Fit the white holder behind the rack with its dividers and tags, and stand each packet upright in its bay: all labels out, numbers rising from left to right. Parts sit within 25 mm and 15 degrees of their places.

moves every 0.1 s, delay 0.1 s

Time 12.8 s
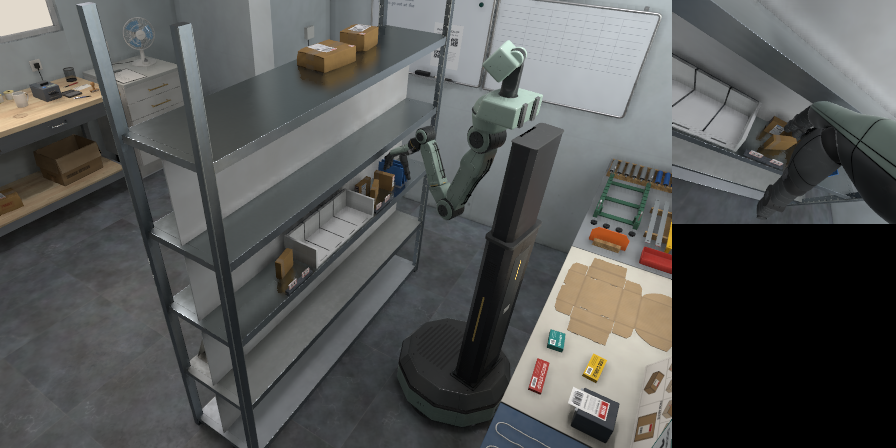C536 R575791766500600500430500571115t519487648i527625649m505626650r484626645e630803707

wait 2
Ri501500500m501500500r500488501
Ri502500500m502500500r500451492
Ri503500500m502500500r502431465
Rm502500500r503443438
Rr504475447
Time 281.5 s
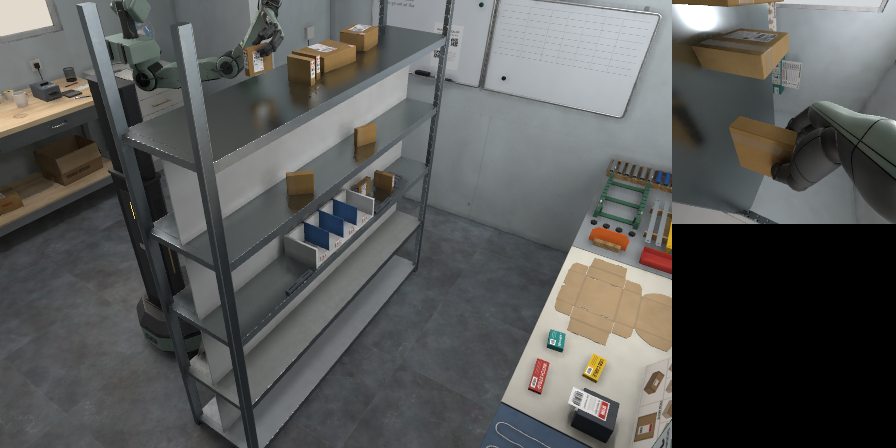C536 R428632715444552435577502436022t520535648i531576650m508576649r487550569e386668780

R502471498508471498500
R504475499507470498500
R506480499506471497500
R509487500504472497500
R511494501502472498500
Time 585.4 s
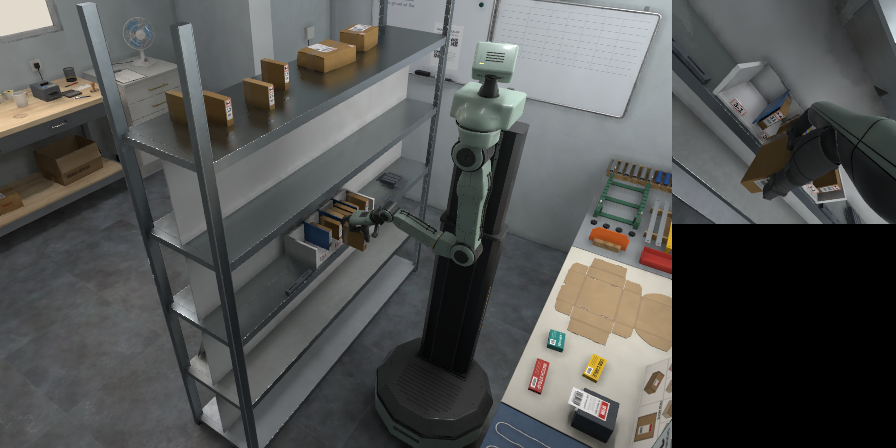C536 R527829689500595531414484548069t518507652i527550577m505640648r487545571e625789612

hold
R499500501
hold
R500499501
hold
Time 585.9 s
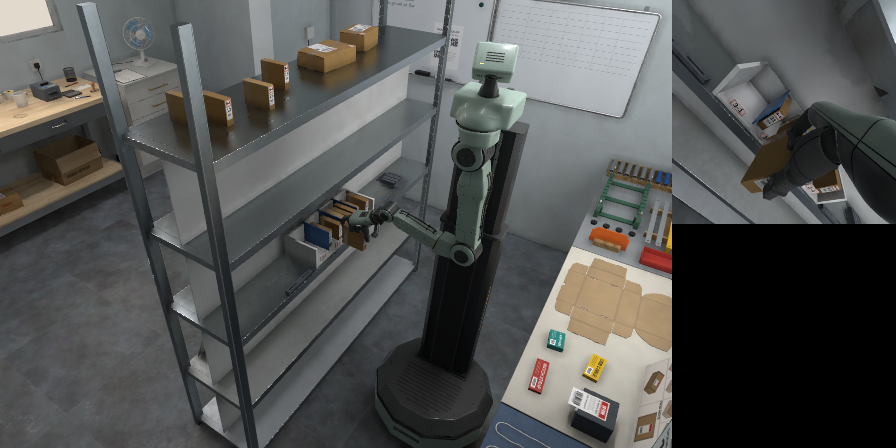C536 R526829689500595531414484548069t518507652i527550577m505640648r487545571e625789612

hold
R499500501
R491500507500500499500
R483499514499499498500
R476500518499499498500
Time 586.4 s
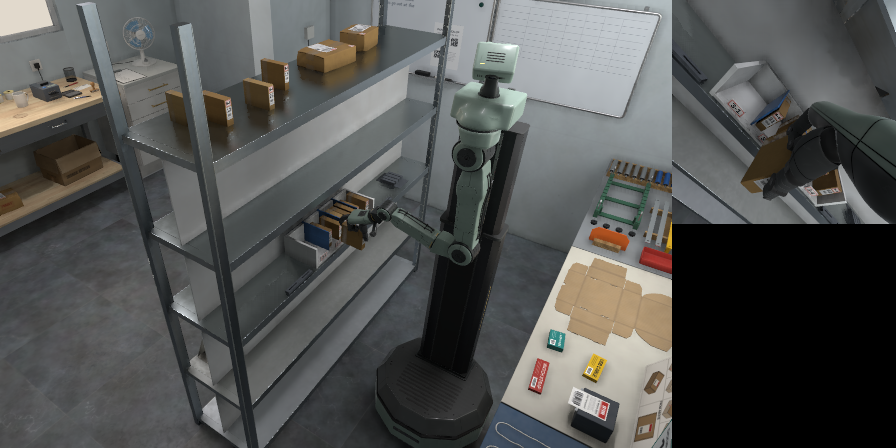C536 R524829691500595531414485548069t518507652i527550577m505640648r487545571e623789614

R472500521500499498500
R470499521
R470499520
R471499519
R471498519
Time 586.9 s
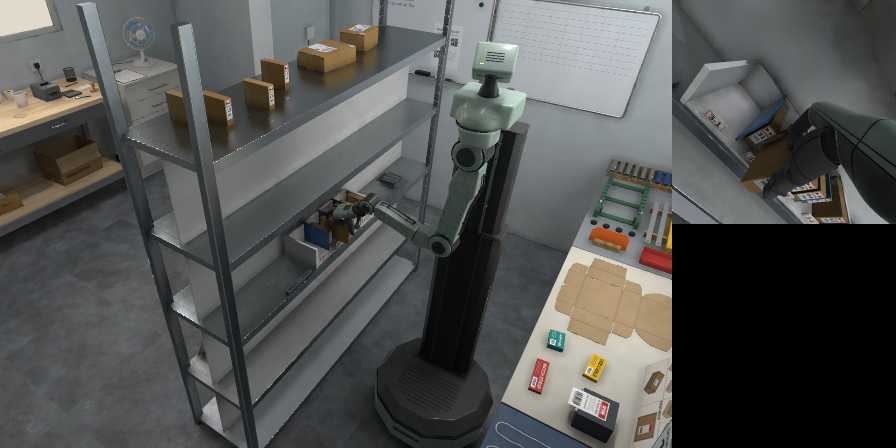C536 R508829703503595530413488547069t518507652i527550577m505640648r487545571e607789625

R470499520
R471500519
R478503514
R486508509
R494514504
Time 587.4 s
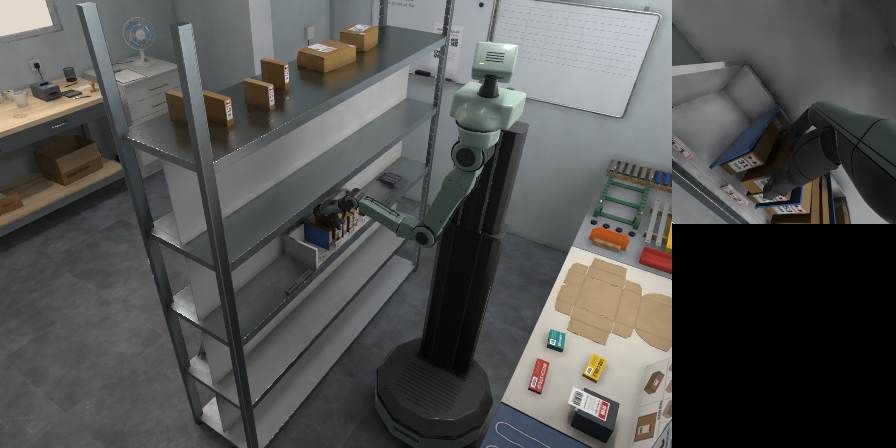C536 R493830712503595530413488547069t518507652i527550577m505640648r487545571e592785635

R499517501
R501516499
R501512499
R501506499
R501502500
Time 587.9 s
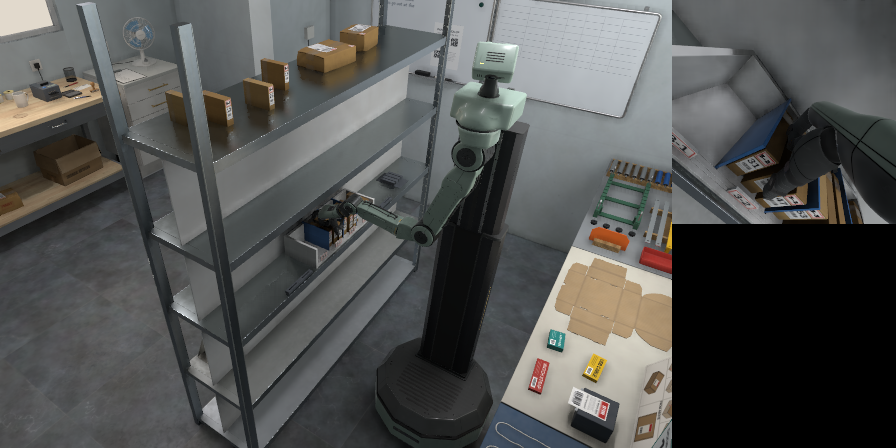C536 R492838713502595531413487547069t518507652i527550577m504640648r487545571e591785636

hold
R500501500
Rt506491499m500506498
Rt506484497m500507498
Rt506484497m500507498
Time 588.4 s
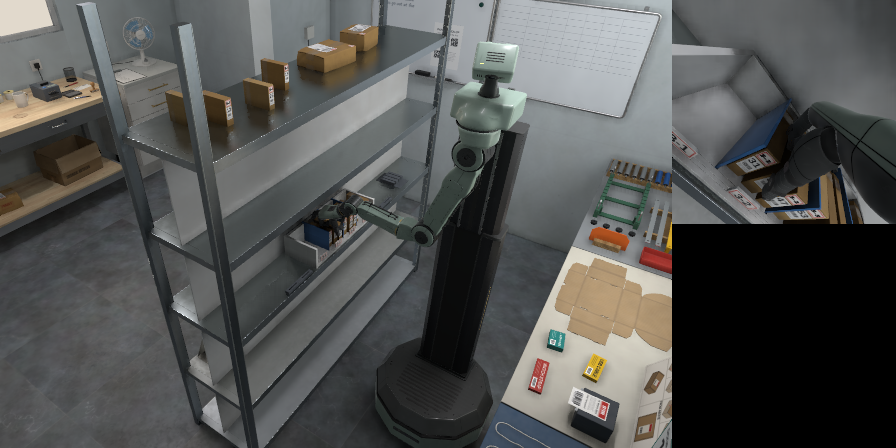C536 R493838713502595531413487547074t521504652i527550577m504643647r487545571e591785636

R500500500t502490497m500505498
Rt498496499m500503500
Rt497500500
Rm501502500
Rm501501499
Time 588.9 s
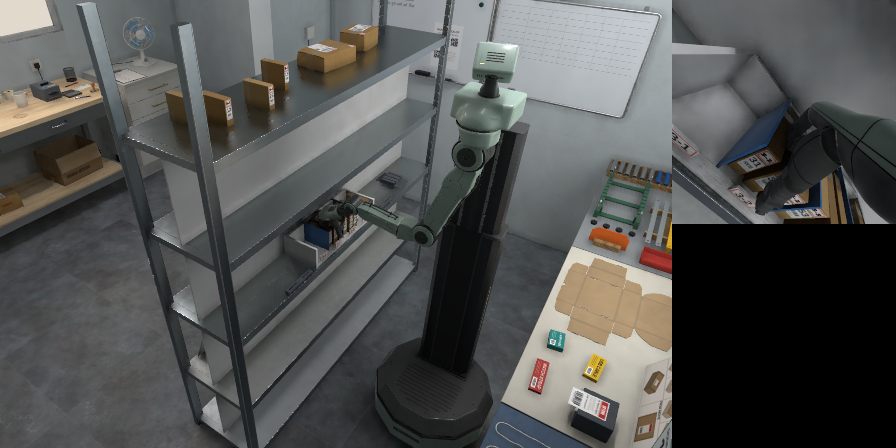C536 R493838713502595531413487547088t522491649i527550577m505647647r487545571e591785636

Rt500501500m501503497
Rm501503498
Rm500502498
Rt500502501
hold
R500498501t500501501m499501501
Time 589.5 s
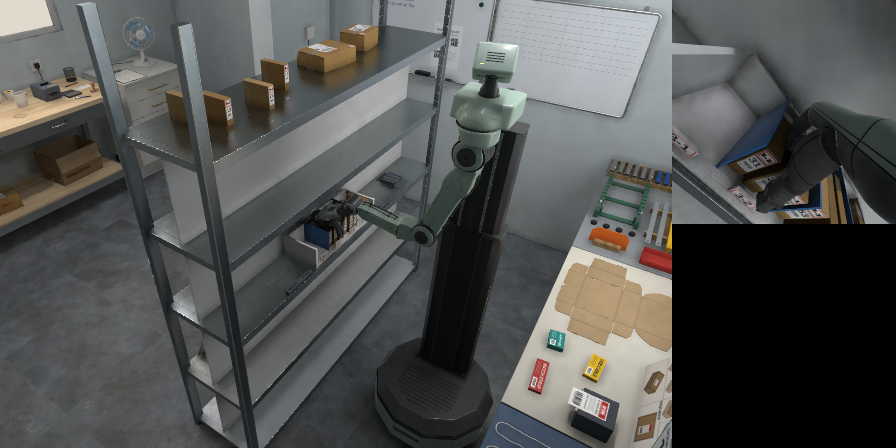C536 R493838713502595530413487547087t522493649i527550577m505646645r487545571e591785636

R504491507t500499500m499498502
R508482515m498497502
R511475521m498499502
R513472521t499495499m500501500
R513475513502501500500t498492498m502502499
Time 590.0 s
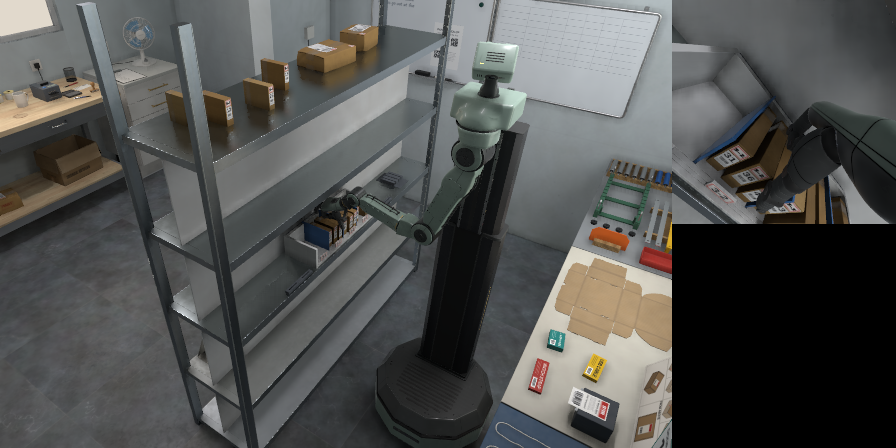C536 R496830720502595531413487547086t522492649i527550577m503644648r487545571e591785638

R513480501504501499500t498491497
R518479484506501499500t499493498m501501499
R524475470507501499500
R529472461507501498500t500498499
R530469457507501498500
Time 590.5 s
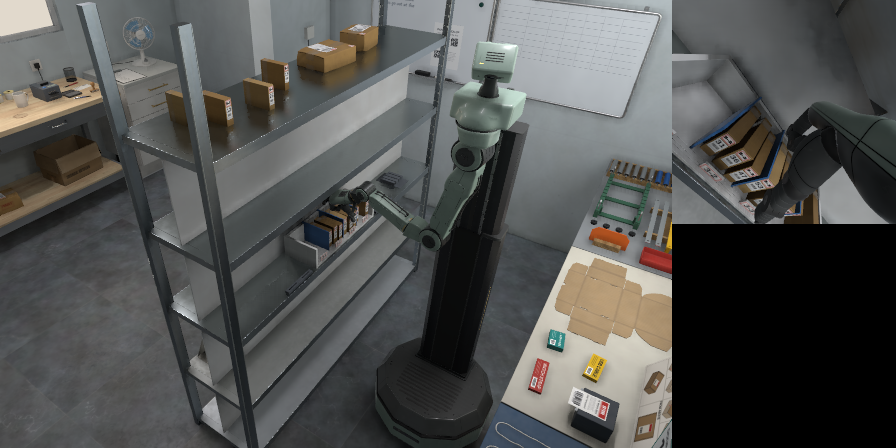C536 R507816714503592539413483547098t520482646i527550577m505646646r487545571e599787632

R529468455506501498500t500499500
R527467454505502498500
R525465454505502497500
R522464455505502497500
R518461456505502497500
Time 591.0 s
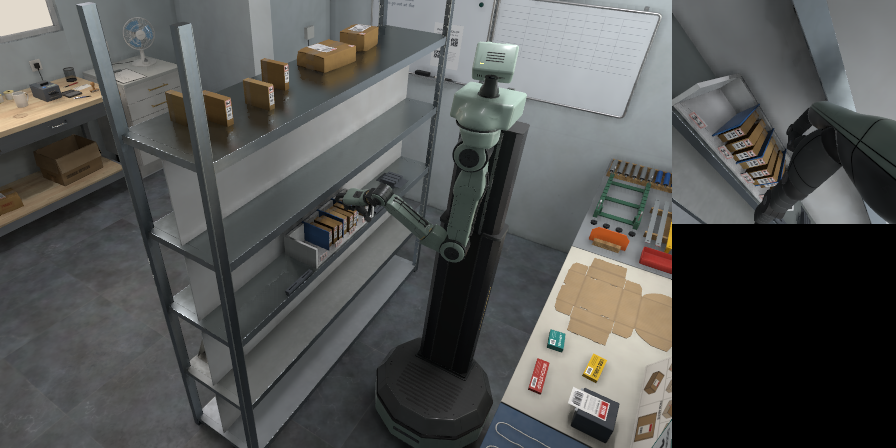C536 R522797689506586550414479546099t520481645i527550577m505646646r487545571e616790619

R513457458506502497500
R506453461506502496500
R499451465506503495500
R491449470505504495500
R485448475505503496500
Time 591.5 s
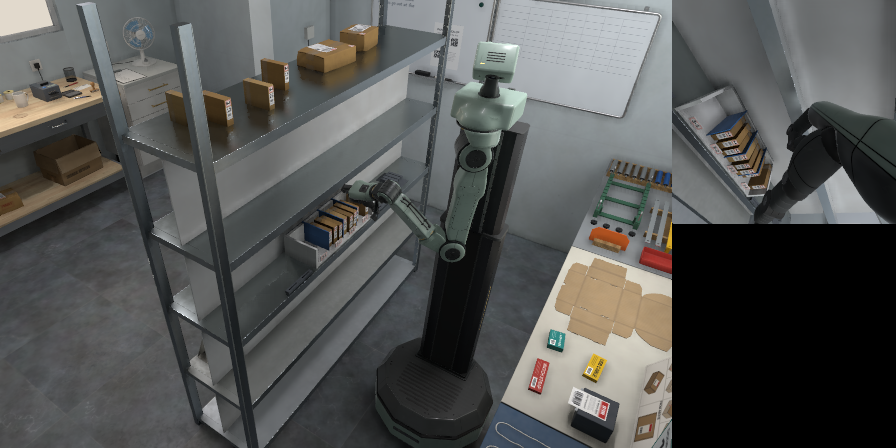C536 R527771668513579560415478547099t520481645i527550577m505646646r487545571e612790619

R481448479505503496500
R480448482505503496500
R480447483505503497500
R480446483505502498500
R483445482504501500500
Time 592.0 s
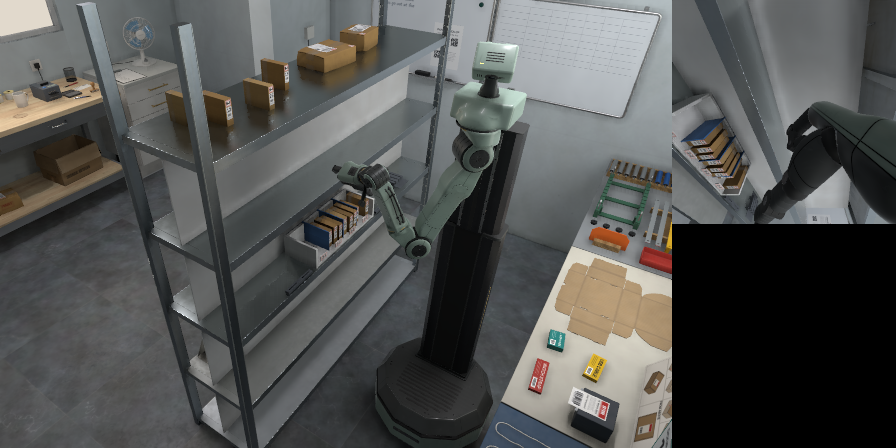C536 R517742658520572567416478549099t520481645i527550577m505646646r487545571e577782614

R487443480504501501500
R489443479504500502500
R491443478504500502500
R491443479503500503500
R488442481502499504500
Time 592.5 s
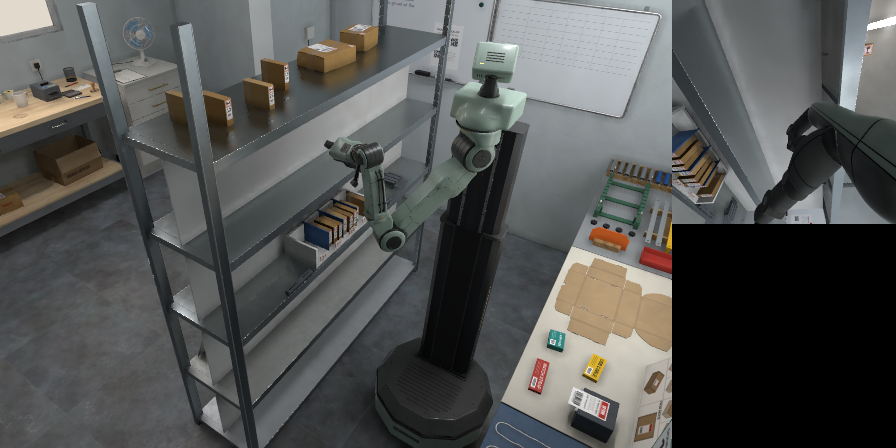C536 R510710647518568571417472548099t520481645i527550577m505646646r487545571e549763601

R483443485501498504500
R478444489500498503500
R472446495500499503500
R467448500499499503500
R462452504498498502500
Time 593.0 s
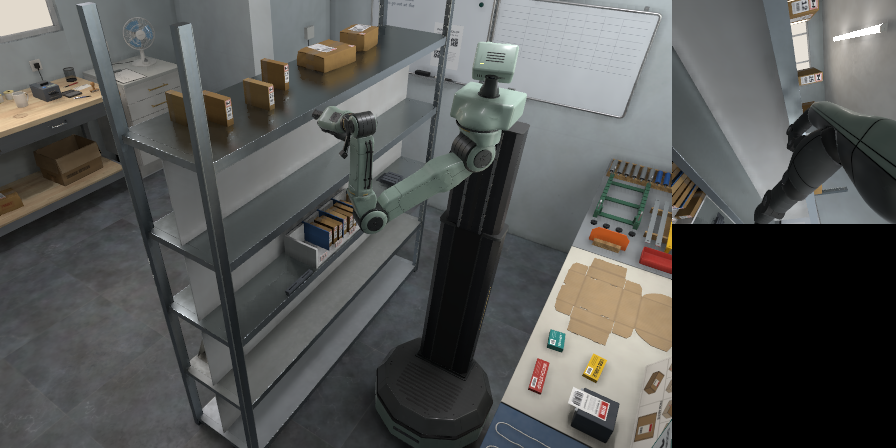C536 R498679640513568572418467546099t520481645i527550577m505646646r487545571e530735591

R458455507497498502500
R455458510496498502500
R453460513496498501500
R454465515496498501500
R456470515495498501500
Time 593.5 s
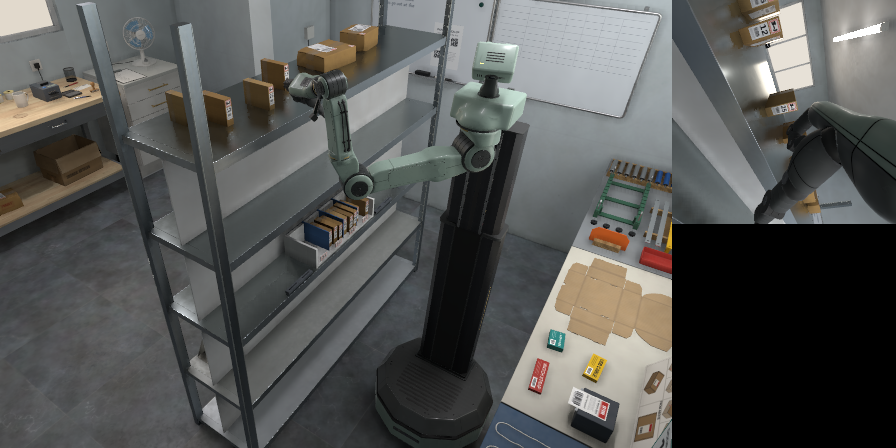C536 R473655645511573567417470547099t520481645i527550577m505646646r487545571e517705598

R458475515495498501500
R461481515494498501500
R464486515494498501500
R467488515494497501500
R472494514493497501500
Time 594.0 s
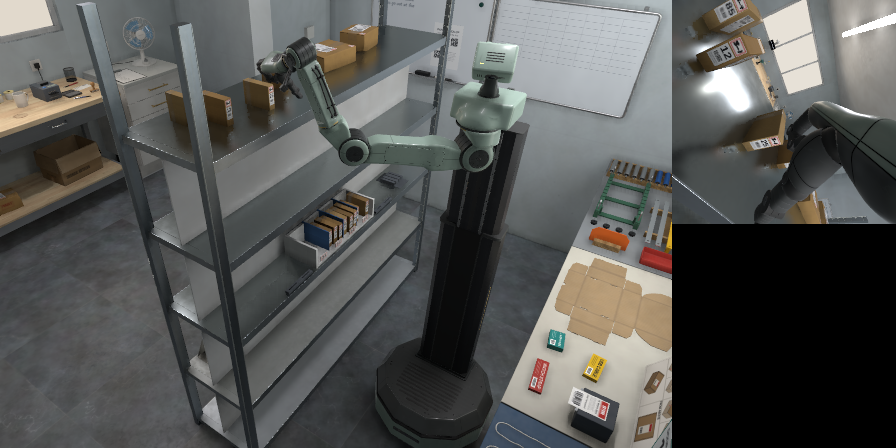C536 R452643653512580559416476549099t520481645i527550577m505646646r487545571e514680609

R480499511494498501500
R490501505
R497502501
hold
hold
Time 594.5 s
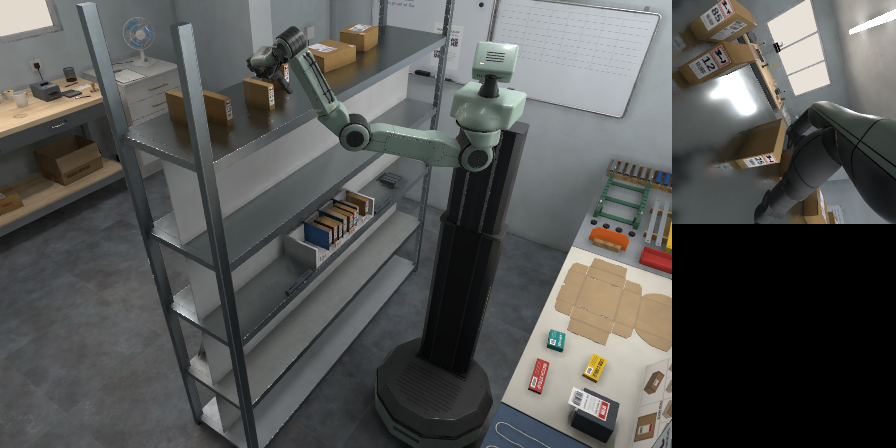C536 R445643656510584554416479549099t520481645i527550577m505646646r487545571e515670615

hold
hold
hold
R501501500
hold
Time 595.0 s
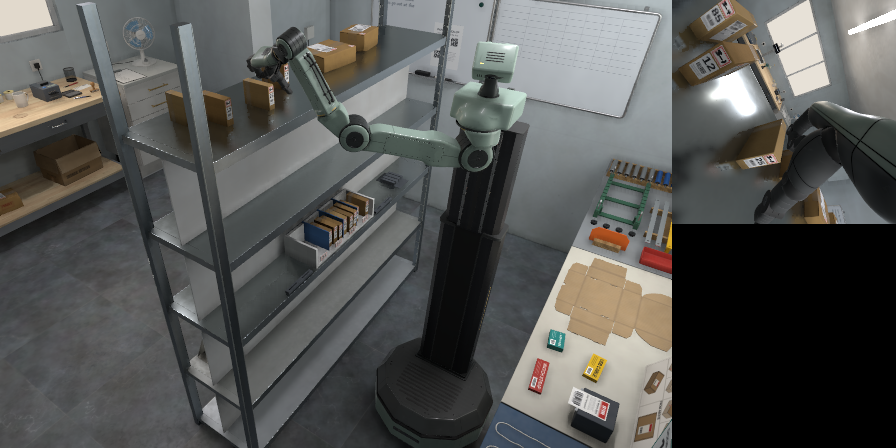C536 R445643656510584554416478549099t520481645i527550577m505646646r487545571e515670615

hold
hold
R491502505
R482504511
R477505514
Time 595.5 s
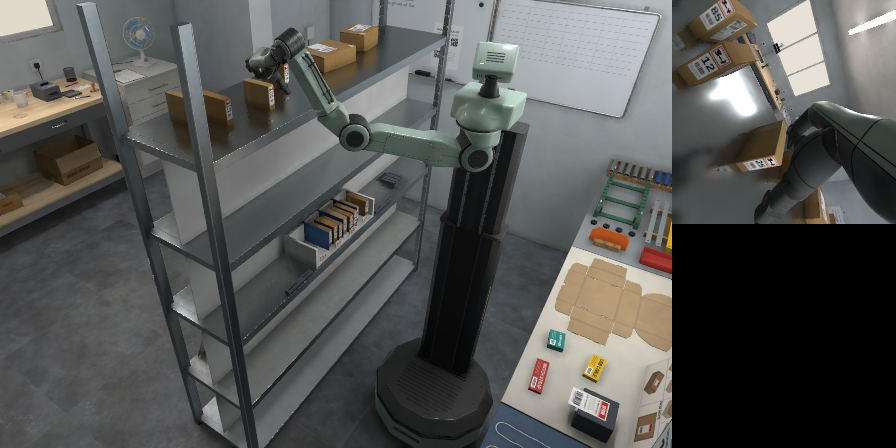C536 R442644658510583554416479549099t520481645i527550577m505646646r487545571e515670616

R477507515499500501500
R482512512
R488516507500500501500
R495519501
R501520498
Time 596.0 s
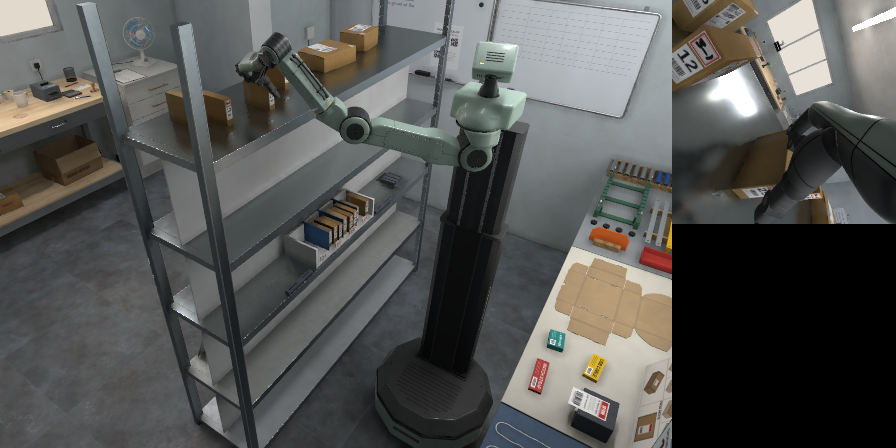C536 R433650664511584553416479550099t520481645i527550577m505646646r487545571e516666620

R502513498
hold
hold
hold
hold
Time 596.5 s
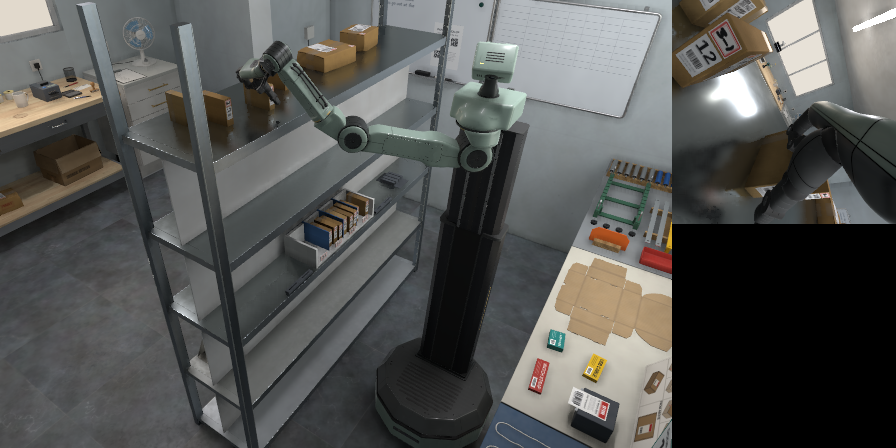C536 R434655663510584553416478550099t520481645i527550577m505646646r487545571e515673620

hold
R500499499
R500499499
hold
hold
Rt498508502m500493503
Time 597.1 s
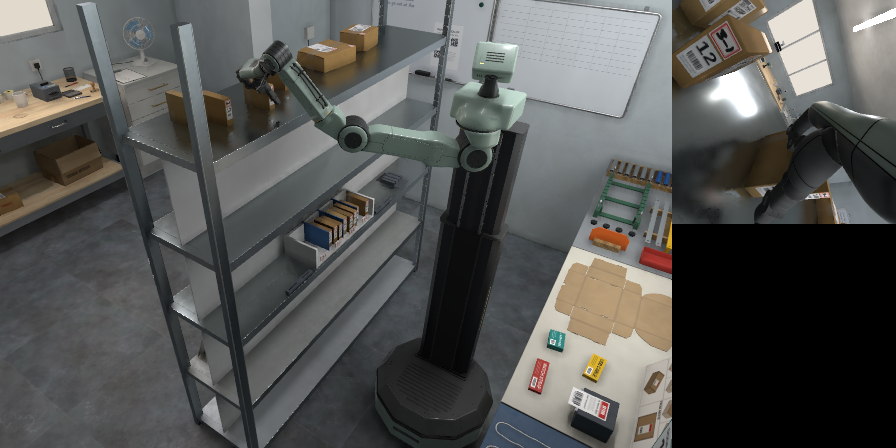C536 R434654663510584553416478550099t520481645i527550577m505646646r487545571e515673620

Rt496514504
Rt495518504m500493503
Rt494514503m500495502
Rt496514502m500494501
Rt498514502m500494502
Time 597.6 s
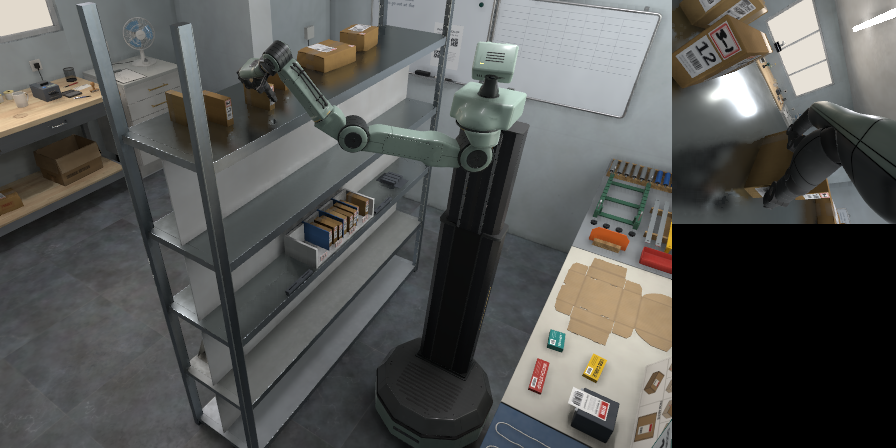C536 R433654663510584553416478550076t514499650i527550577m505638650r487545571e515673620

Rt498514502m501493502
Rt497513501
hold
Rt499511501m500490503
Rt501510502
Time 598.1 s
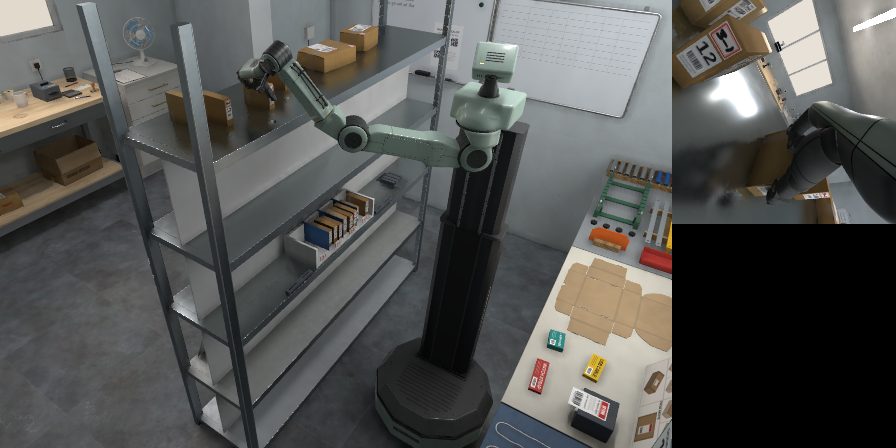C536 R433654663510584553416479550073t511503650i527550577m506640649r487545571e515673620

Rt503510502
R501497499
R500488499
R500478500
R501470500
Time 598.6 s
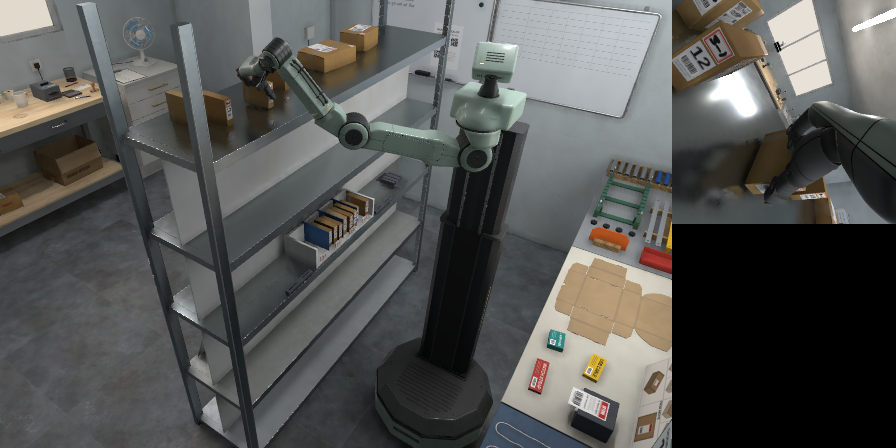C536 R433651663510584553416479550073t515503651i527550577m505641649r487545571e515670620

R504468498502500500500
R514472492504501500500
R524480486506502500500
R528489482507502500500
R531496481506501499500
